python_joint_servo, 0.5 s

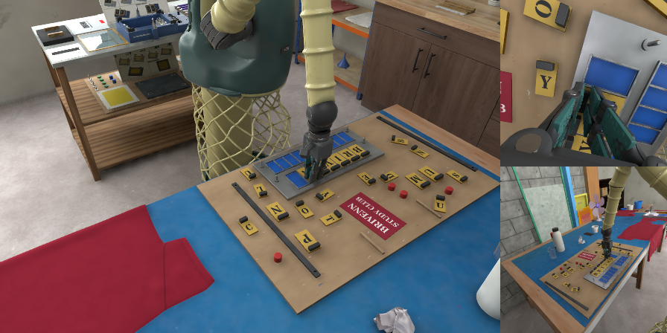R joints 140 7 -15 121 14 -19 77, 605 -377 48, 1 0 -100, -96 29 -1, 11. Torso joints 604. Base. Camera 1056 -1213 845, -50 58 -64, 76 65 0
arm.servo_j([2.435, 0.120, -0.258, 2.104, 0.251, -0.330, 1.351])
arm.gripper.move(0.011)
torso.move(0.604)
base.move(0.000, 0.000, 0.000)

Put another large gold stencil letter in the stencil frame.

arm.servo_j([2.433, 0.128, -0.255, 2.106, 0.251, -0.323, 1.348])
arm.gripper.move(0.022)
